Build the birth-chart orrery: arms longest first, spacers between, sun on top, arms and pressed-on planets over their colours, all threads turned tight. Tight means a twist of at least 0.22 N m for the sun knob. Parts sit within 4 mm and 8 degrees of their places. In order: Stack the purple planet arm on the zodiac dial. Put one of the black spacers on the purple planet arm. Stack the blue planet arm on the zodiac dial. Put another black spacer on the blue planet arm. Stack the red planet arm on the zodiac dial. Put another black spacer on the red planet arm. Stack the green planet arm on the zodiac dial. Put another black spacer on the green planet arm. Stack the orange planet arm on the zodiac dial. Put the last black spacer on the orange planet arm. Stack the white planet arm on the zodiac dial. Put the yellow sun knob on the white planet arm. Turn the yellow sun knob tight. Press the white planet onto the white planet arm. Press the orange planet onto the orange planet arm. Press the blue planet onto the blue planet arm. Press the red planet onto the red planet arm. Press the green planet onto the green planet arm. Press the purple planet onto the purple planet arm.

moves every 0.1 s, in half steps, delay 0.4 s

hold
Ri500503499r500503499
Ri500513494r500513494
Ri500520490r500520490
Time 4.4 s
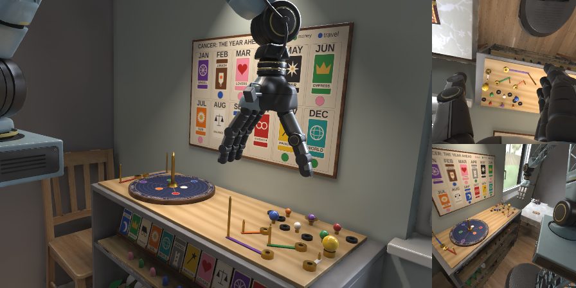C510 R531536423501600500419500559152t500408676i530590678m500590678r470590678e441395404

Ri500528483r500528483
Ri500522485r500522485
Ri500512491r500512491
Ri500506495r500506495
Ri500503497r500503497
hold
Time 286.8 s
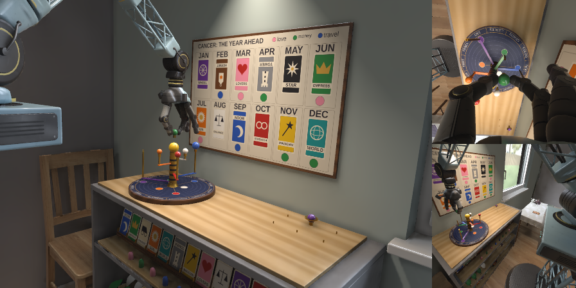C510 R457544586500600500568500574021t500477675i530596676m500521678r470594677e403406509

R500506500
hold
hold
hold
hold
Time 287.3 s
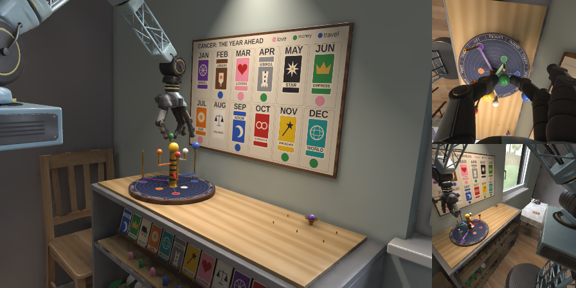C510 R455548588500600501567500574021t500477675i530596676m500521678r470594677e403409511

R503522500t500516494i500502498m500477491r500504498
R506542500t500525489i500503498m500464482
R504546498t500527487i500501499m500461479r500502499
R503532500t500527487i500499501m500460479r500499500
R501516498i500498501r500498501
R501510498t500526488i500498501r500498501
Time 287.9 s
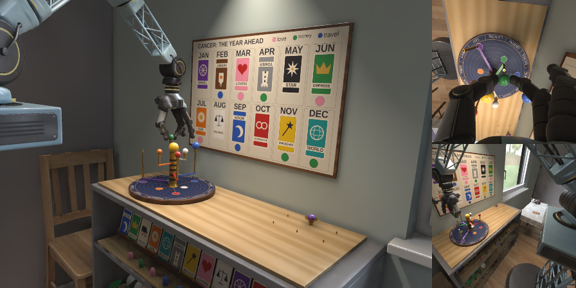C510 R456552588500600501567499574019t500478675i530597675m500521678r470597675e404411513

hold
hold
R500500500
hold
hold
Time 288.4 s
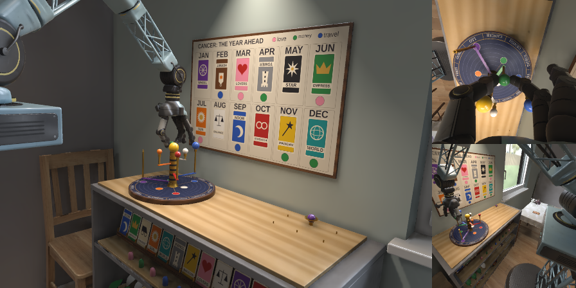C510 R456557588500600501567500574019t500479675i530596676m500521678r470595676e405413514

R500502500
R500504500
R500508500
R500510500
R500516500
R501518498
R501518498
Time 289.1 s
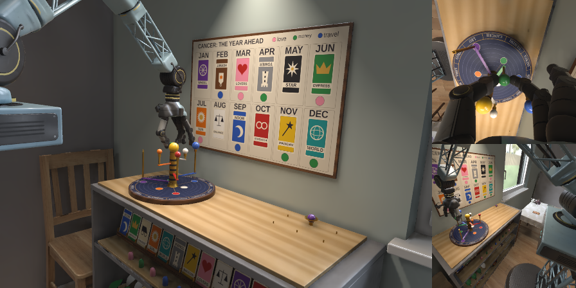C510 R456558588500600501567499574019t500479675i530596676m500521678r470595676e406414515

hold
R500516500
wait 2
R500508500
R500502500
R500498500
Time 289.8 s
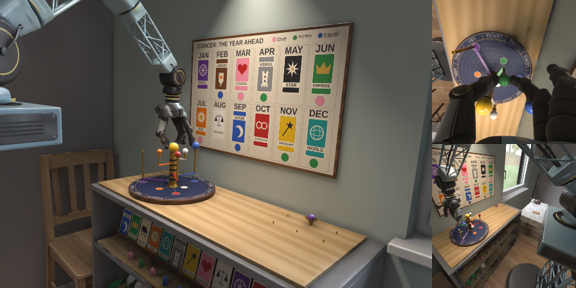C510 R456558588500600501567499574019t500478675i530596676m500520677r470595676e406414515

R500494500
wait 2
Rt500514495m500478492
Rt500501500m500499500
Rt500499500m500501500
hold
Rt500500499m500500499
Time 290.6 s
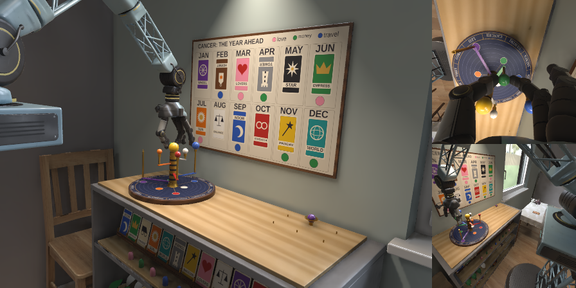C510 R456558588500600501567499574019t500478675i530596676m500520677r470595676e405414515

R500496500t500500499m500500499
R501484498t500497499m500503499
R501470498t500496500m500504500
R501468498i500505497r500505497
R500474500i500516491r500516491
R500484500i500517490r500517491
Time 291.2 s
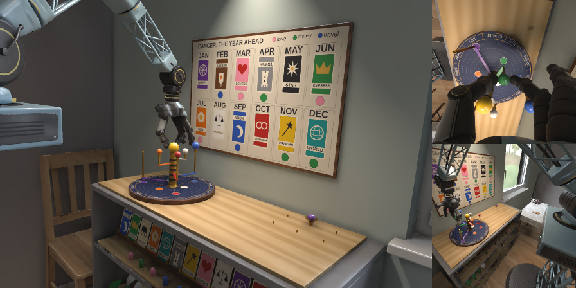C510 R456557588500600501567499574024t500475675i530595676m500523677r470595676e405413514

R500492500t500499501i500516490m500501501r500516490
Rt500499501i500513491r500514490
R500498500i500510492r500512491
Rt500499500i500508494
Ri500505496r500504496
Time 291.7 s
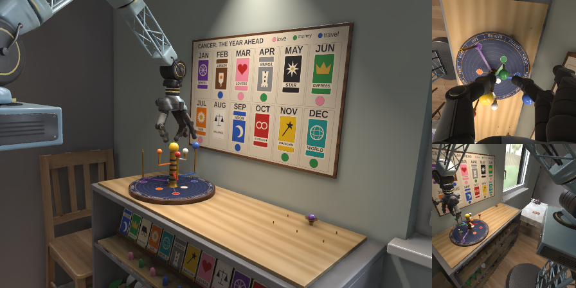C510 R456551588500600501567499574031t500472675i530608669m500526677r470608669e405410512

Rm500501500
Rt500491503m500509502r500501499
Rt500470506i500502498m500529505
Rt500450503m500544503
Rt500446497m500552497
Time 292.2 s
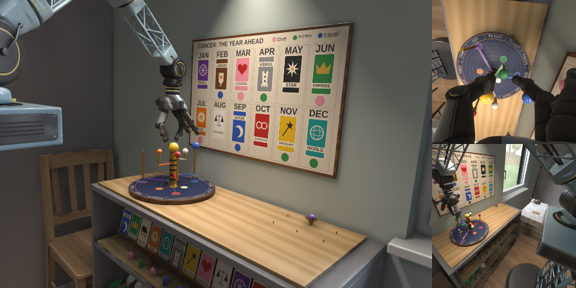C510 R456550588500600501567499574034t500470676i530625657m500527678r470623658e405410512

Rt500463495m500537495
hold
Rt500491497
hold
R501498498t500499499i500502498m500499500
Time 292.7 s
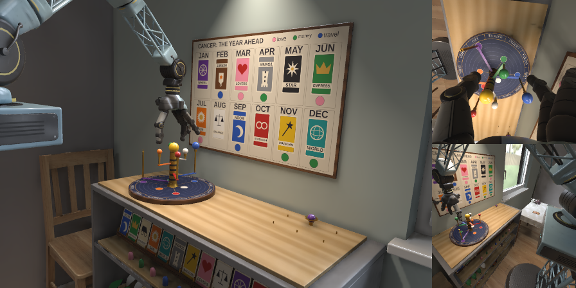C510 R456550588500600501567499574134t500421680i530623659m500578681r470625657e405410512

R505486491t500504499m500495500
R511474478t500507499m500492499
R525478456t500509499m500491499
R536492436t500510499m500490499e512476476
R544510427500498500500t500509500m500490500e521482479
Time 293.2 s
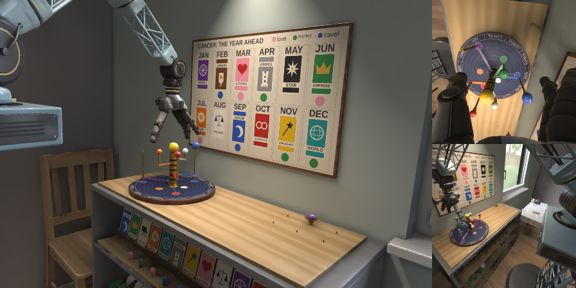C510 R456550588500600501567499574152t500409677i530623659m500589679r470625657e405409511

R547518430498494499500t500508500m500490500
R551522431498488499500t500506500m500490500
R559520435500482500500t500506500m500489500
R563520438499478502500t500507499m500489500
R565520443499474502500t500508499m500488500
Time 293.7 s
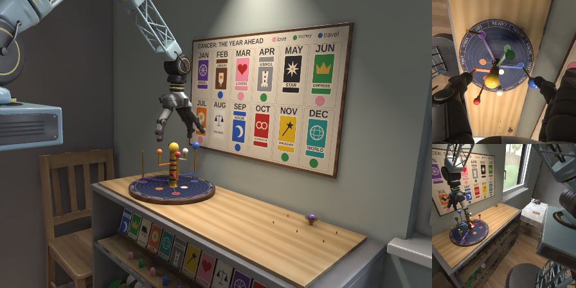C510 R464548575500600501566499575127t500423676i530622659m500573678r470624657e409403505

R566520448500472500500t500508499m500488500
R570522446500470497500t500508500m500488500
R571528448501468498500t500511500m500489495
R567522452501468498500t500510501m500489490
R563516454501468498500t500510501m500489486
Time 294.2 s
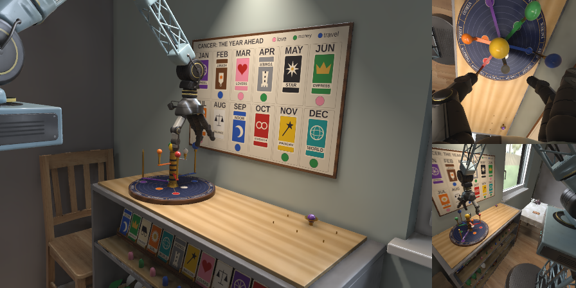C510 R478552560499600500552500585101t500432675i530622659m500557678r470624657e422403500

R563518451500470500500t500509500m500490487
R566520451500470500500t500509499m500490492
R564520453500470500500t500510493m500490496
R563518454500470500500t500511489m500491499e551516475
R563518454500470500500t500511485e549518474
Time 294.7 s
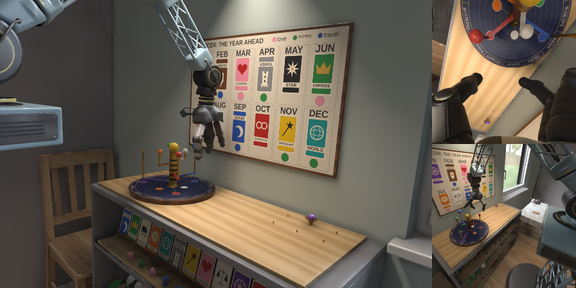C510 R496558547500600500527500596069t500444676i530622659m500537666r470624657e437406493

R566518454500470500500t500510487e552518471
R566518451501470498500t500509492e551518468
R564518453501470498500t500507497m500499500
R564520453500470500500t500506500
R563520454500470500500t500506501
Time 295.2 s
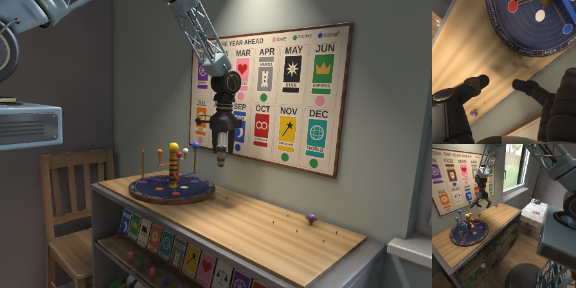C510 R513563535500600500500500600040t500462663i530622659m500525660r470624657e451410486

R564520453500470500500t500503500
R563518451500470500500t500504499i500501499m500495498r500497502
R564518453501470498500t500502500i500502498m500499500r500501500
R564520453501470498500t500502500m500497499r500500501
R564518453500470500500i500504496m500502501r500502498
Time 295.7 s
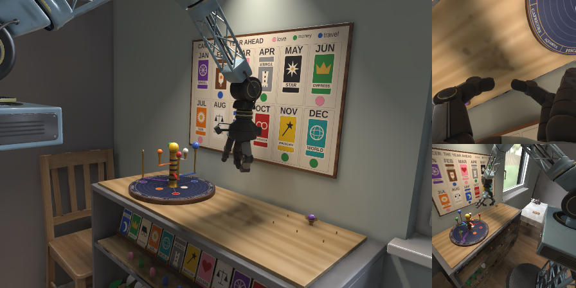C510 R529568523500600500473500596029t500472658i530622659m500524660r470624657e464416477

R566518454500470500500
R569520456500472500500
R573522458501478498500i500503497
R577520463501484498500m500501500r500503497
R580520466498488499500r500503497
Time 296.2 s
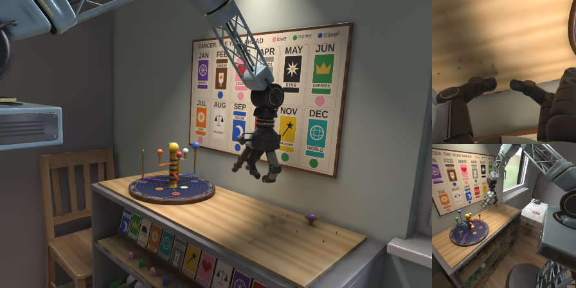C510 R544572512500600500450500587024t500474658i530621660m500521659r470625657e474422468

R582518473498492499500r500503497
R578518477i500503497r500503497
R574516479501498498500r500503497
R558512484r500503497
R542510488i500503497r500504496
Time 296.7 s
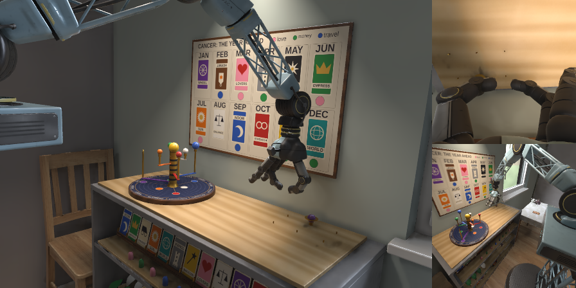C510 R565578501500600500434500575026t500474658i530621661m500523660r470618662e487437459

R525506495
R515502497i500503497r500506495
R510502498i500506494
R507500498
Rr500505496
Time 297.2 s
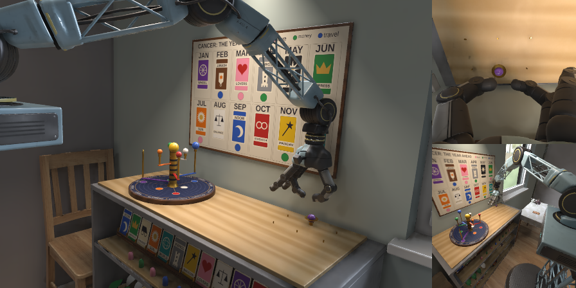C510 R581582497500600500433500575026t500474658i530619662m500523660r470615665e493449456

Rr500505496
Rr500505496
R500500500r500504496
Rr500503497
hold
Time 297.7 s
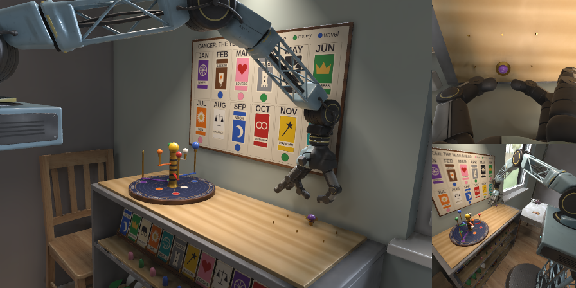C510 R583582496500600500433500575026t500474658i530619662m500523660r470619662e494450455

hold
R497524497
R494548495500502500500
R494562495
R498556499e508538509
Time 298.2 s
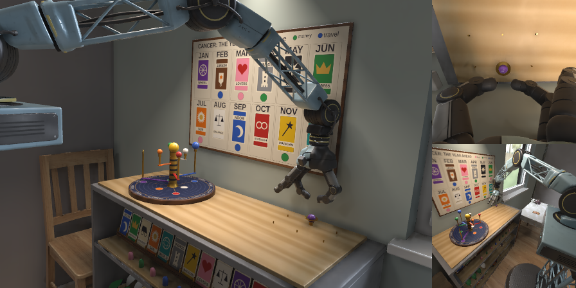C510 R583582496500600500433500575026t500474658i530619662m500523660r470624657e494450455

R498540499e504528511
R498528499
R502514501
R500508500
hold
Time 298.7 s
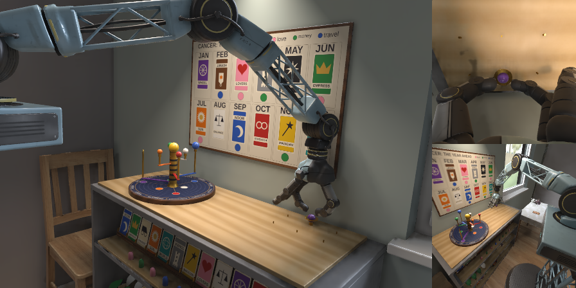C510 R582595496500600500434500575026t500474658i530619662m500523660r470625657e495458457

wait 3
Rt500500501
Rm500501501
Rt500501501m500500501
R499502502t500504500m500496501
Rt500505500
R499502502m500495500
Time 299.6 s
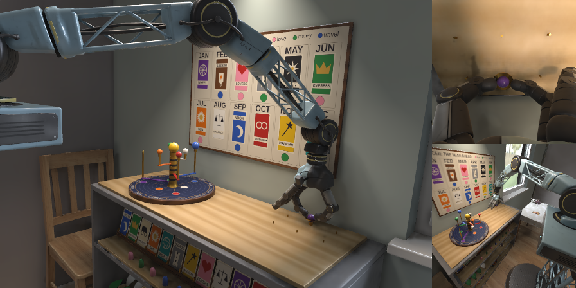C510 R582596496500600500434500575025t500474658i530619662m500523659r470625657e496460457

Rt500499500m500495500
Rm500495500
Rt500500499i500505495m500498499
Rt500504498i500503498m500496497r500495504
Rt500507497i500498501m500493496r500493506
R500488500i500494504r500493506
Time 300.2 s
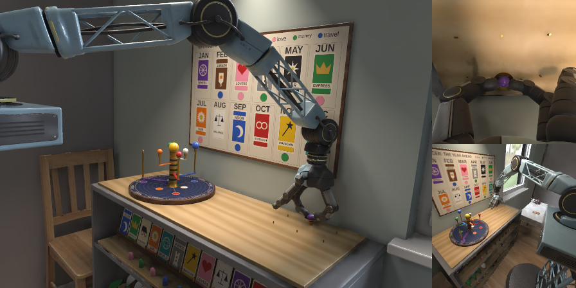C510 R582596496500600500434500575018t500477658i530619662m500519660r470625657e496459457

R500474500t500507497i500492506m500491496r500492506
R500460500i500492505r500492506
R499458502t500507497i500492505m500490495r500492506
R499466502i500492505r500492505
R500478500i500492505r500492505
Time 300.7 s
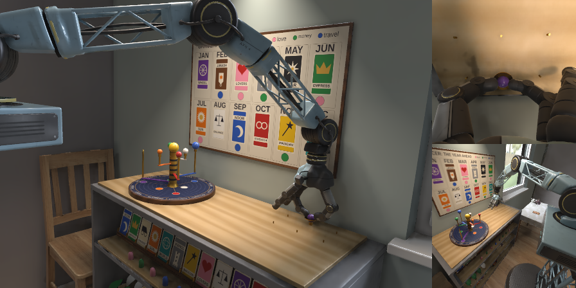C510 R582596496500600500434500575018t500477658i530616664m500518660r470619662e496459457

R500486500i500492505r500492505
R498492499i500493504r500492505
hold
R500498500
hold
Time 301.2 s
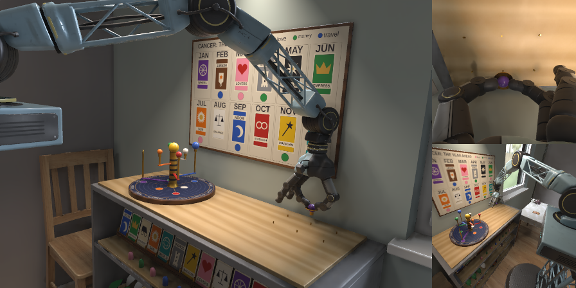C510 R582587496501600500434500575018t500477658i530605671m500518660r470607670e494453457

hold
R473492513500506500500
R446482530500512500500
R418470546500518500500
R406466548499522502500
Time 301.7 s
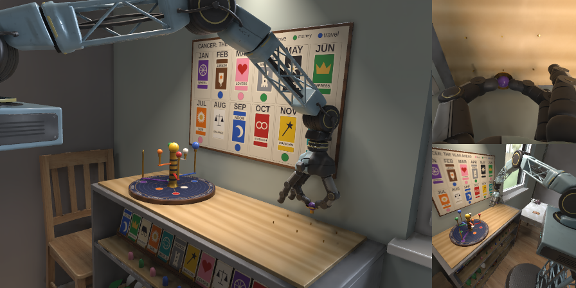C510 R582586496500600500434500575018t500477658i530598675m500518660r470599675e494452456

R400466551499524502500
R399466553499524502500
R399466553500522500500
R399466553500522500500
R402466553500524503500
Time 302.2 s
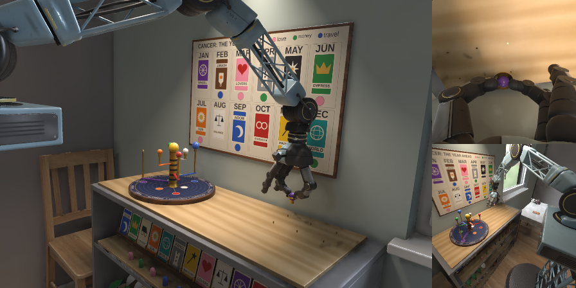C510 R563580506500600500447500585018t500477658i530598675m500518660r470599675e484436464

R401466554500524503500
R401466554499524502500e432450545
R399466553499522502500e427452545
R401466554499522502500
R402466553499524502500
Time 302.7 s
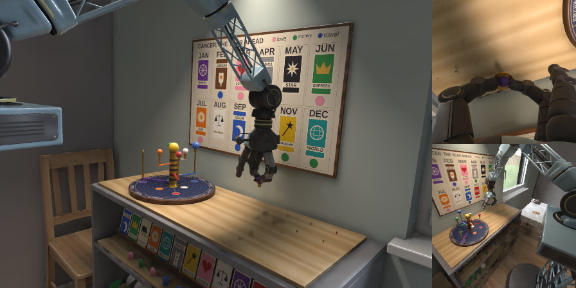C510 R540572518500600500464500593018t500477658i530598675m500518660r470599675e472422472

R401466554500524500500
R401466554500522500500
R401466554499522502500
R402466553499524502500
R400468551499524502500
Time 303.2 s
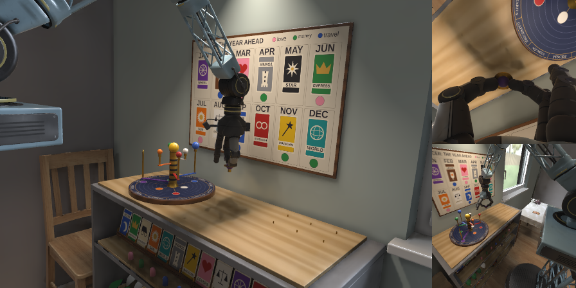C510 R511563533500600500486500599018t500477658i530598675m500518660r470599675e450408484

R401466554500522500500
R401466554500522500500
R401466554500524500500
R399468553500524503500e422480520
R401466554500522503500e422482517
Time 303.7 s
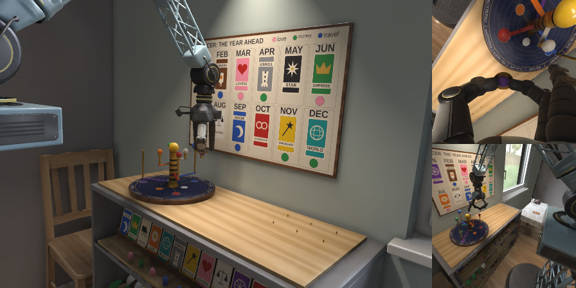C510 R486554547500600500507500600018t500477658i530598675m500518660r470599675e431400490

R401466554500522500500e426484513
R402466553500524500500e430486511
R400466551500524500500
R402468553500522500500
R401472554500522500500
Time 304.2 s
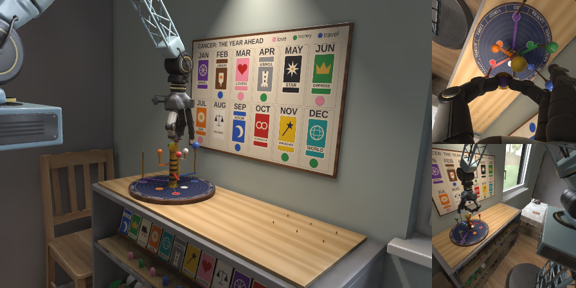C510 R460546560500600500527500596018t500477658i530598675m500518660r470599675e412394495

R405480553499522502500
R426514540499516502500
R454548523500510500500
R482556511
R495540503502502501500
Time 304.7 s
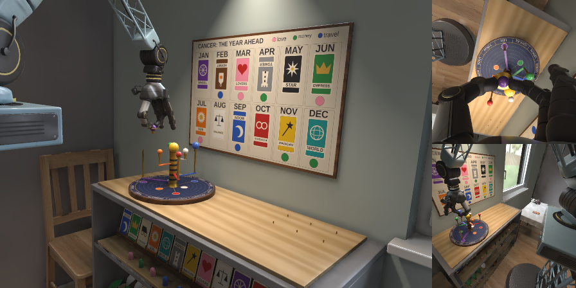C510 R437539573500600500545500589018t500477658i530598675m500518660r470599675e397392496

R501522498
R501512498
hold
hold
hold
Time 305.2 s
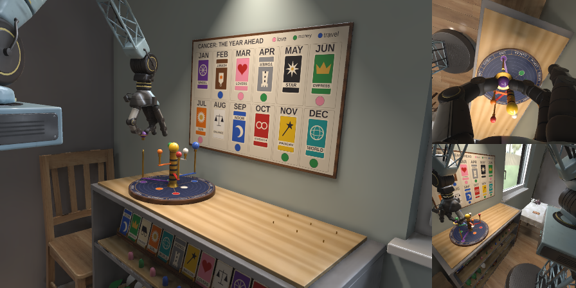C510 R429548577500600500551500586018t500477658i530598675m500518660r470599675e392398503

hold
hold
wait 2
R501522498t500510495m500486492r500501499
R501542498t500511494i500499500m500483491
R500546497t500512494r500500499
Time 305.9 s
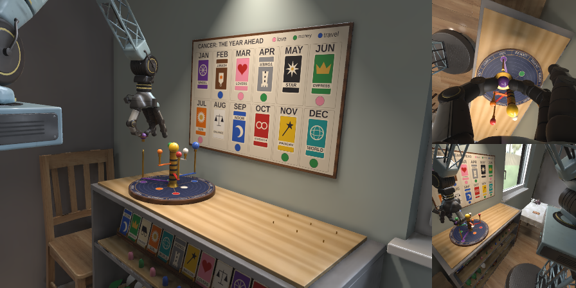C510 R429549577500600500551500586018t500477658i530598675m500518660r470599675e393398503

R500532500i500499500m500482491r500498501
R500518497i500498501r500497501
R501510498m500482490r500496502
R500504500
hold
hold
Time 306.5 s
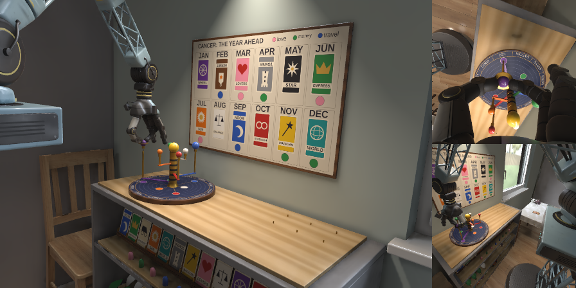C510 R429557577500600500551500586017t500478658i530596676m500518660r470598675e394402507

hold
R500502500
R500504500
R500508500
R500512500
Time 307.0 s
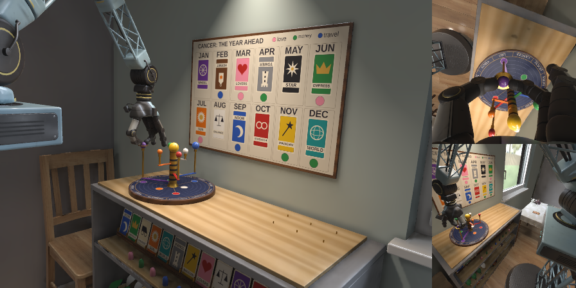C510 R429558577500600500551500586017t500478658i530595676m500518661r470595677e394402508

R500516500
R500522500
hold
R500520500
hold
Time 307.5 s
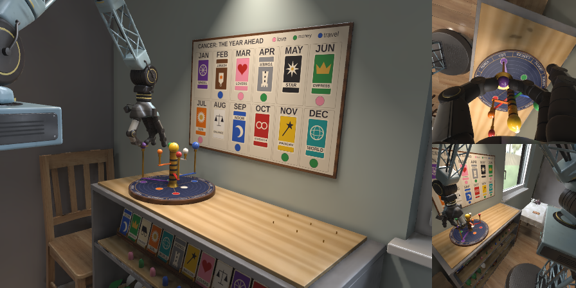C510 R429559577500600500551500586018t500478658i530595676m500519660r470595677e395403508

hold
R500510500
R500502500
R500498500
R500494500
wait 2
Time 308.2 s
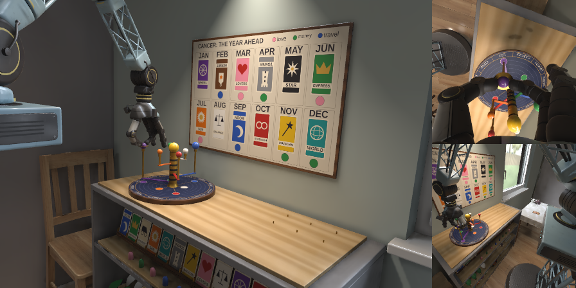C510 R429559577500600500551500586018t500477658i530595676m500519660r470595677e395403508

R500496500
hold
Rt500509495m500486492
Rt500503499m500495498
Rt500499500m500501500
hold
Rt500499500m500502500
Rt500498500i500507497m500503500r500507497
R500496500t500495500i500517491m500506500r500517491
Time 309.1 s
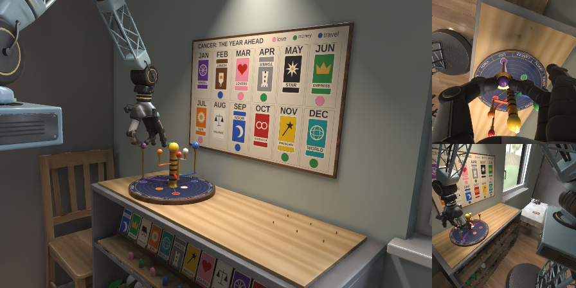C510 R429558577500600500551500586017t500477659i530595676m500518661r470595677e395403508

R501478498t500492499i500521487m500509499r500521487
R501456498t500490499i500518487m500510499r500519487
R507440495t500489502i500511491m500511501r500513490
R515436492500502500500t500488507i500509493m500511506r500509493
R534438485500506503500t500489511i500506495m500512511r500505495e505470467
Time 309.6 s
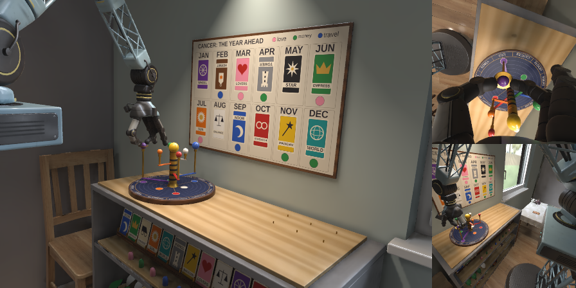C510 R429558577500600500551500586025t500474659i530606671m500523661r470606671e394402508

R552440476502510504500t500489515i500504497m500510514r500503497
R567444471503512505500t500491511m500508511
R571444469503512505500t500494507i500503497m500506507
R573446468503512505500i500501498m500503503r500503497
R570448471502512504500i500501499r500503497
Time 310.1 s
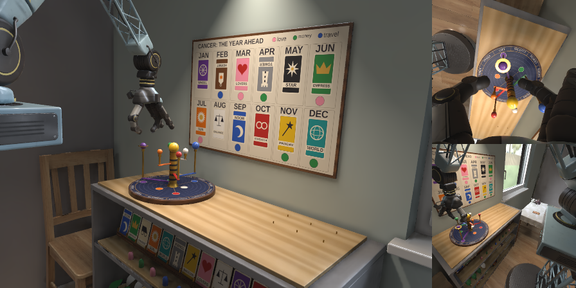C510 R433543575499600501553500585059t500458666i530623658m500541669r470623659e394395500

R562454474502510504500i500503497r500503497
R551462478502508504500t500500499i500503497r500503497
R536472483502506501500i500504496r500503497
R523482491502504501500r500503497
R512490495
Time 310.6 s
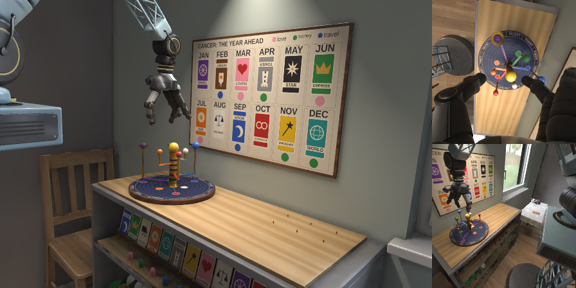C510 R451529567495600504562500579075t500450676i530621660m500548678r470619662e402388491

R507496498r500505496
R504498498
hold
Rr500505496
Rr500505496
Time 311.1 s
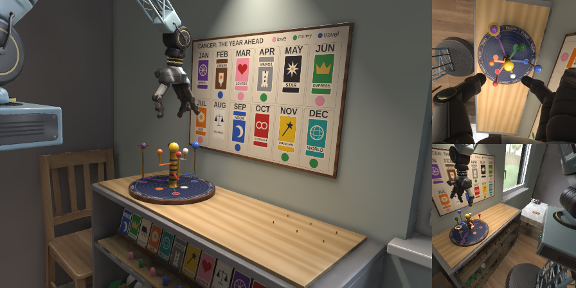C510 R458523564493600506565500576075t500450675i530622660m500548678r470616665e406386486

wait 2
Rt500498501m500502501r500502498
Rt500487504m500512503
Rt500476505m500527503
Rt500466501m500535500
Rt500470498m500530497
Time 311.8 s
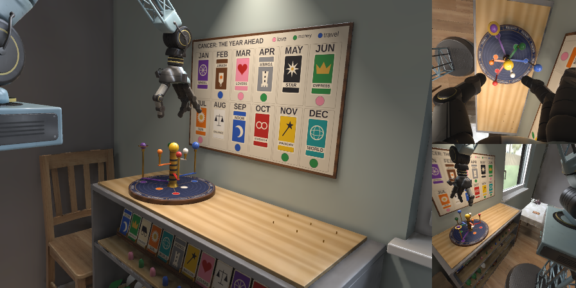C510 R459523564493600506565500576076t500449675i530622660m500549678r470623659e406386486

Rt500482497
Rt500488496
Rt500495498
hold
R500502497500502500500t500502500i500503497m500497500r500502498
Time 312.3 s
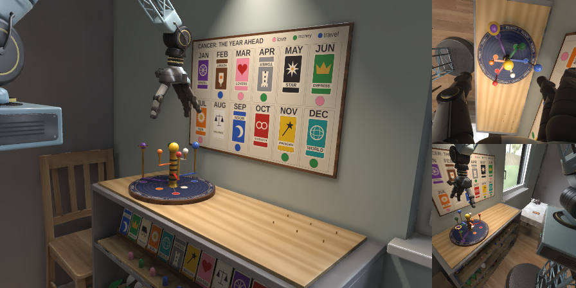C510 R459523564493600506565500576149t500414678i530622660m500587679r470623659e406386486

R501504496t500506500m500493500
R502506494500502500500t500509500m500490500
R504508493498502499500t500510499m500490499
R506510490498504499500t500509499m500490499
R505512488498504499500t500508499m500490499
